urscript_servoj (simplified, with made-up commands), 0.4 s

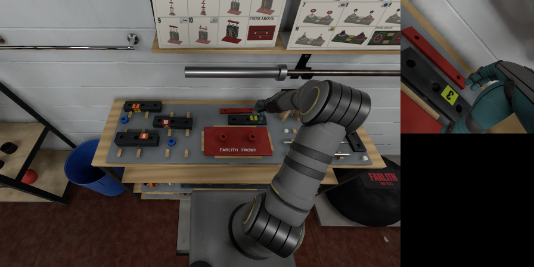R joints 29 40 13 102 32 7 -52, 548 -118 115, -4 0 -100, 100 -1 -4, 68, tips 13 -1 105, 18 79 105, 3 80 105. Torso joints 588. Base. Head 0 57. Camera 11 159 787, 54 0 -84, 0 -100 0
servoj([0.5138, 0.6988, 0.2260, 1.7850, 0.5607, 0.1237, -0.9098])
rq_move(39)
set_thumb([0.013, -0.001, 0.105])
set_index([0.018, 0.079, 0.105])
set_middle([0.003, 0.080, 0.105])
set_torso([0.588])
set_base([0.000, 0.000, 0.0000])
set_head([-0.0010, 0.9984])

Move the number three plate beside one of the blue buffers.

servoj([0.6583, 0.8787, 0.4778, 1.7195, 0.5055, -0.1214, -0.9836])
set_middle([0.003, 0.080, 0.106])
set_head([-0.0030, 0.9973])
